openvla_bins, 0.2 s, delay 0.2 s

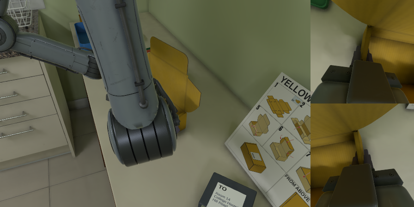R 67 92 889, 39 53 75, 59 48 -65, 13. L -69 -18 1039, 37 53 76, 59 50 -63, 13. Base. Camera 1461, -1 -78 -63

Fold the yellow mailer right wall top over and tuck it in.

128 131 130 127 128 127 30 128 128 128 128 128 128 18 128 128 128
